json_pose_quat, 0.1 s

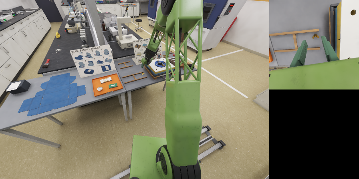R 881 174 119, 33 20 -92, 58 -81 3, 46. Base. Head 5 49. Camera 18 202 704, 66 6 -75, 9 -100 0
{"arm": {"position": [0.881, 0.174, 0.119], "rotation": [0.047, -0.933, -0.303, -0.190], "gripper": 0.046}, "base": [0.000, 0.000, 0.000], "head": [0.091, 0.850]}

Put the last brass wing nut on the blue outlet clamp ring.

{"arm": {"position": [0.881, 0.173, 0.120], "rotation": [0.052, -0.930, -0.293, -0.215]}}
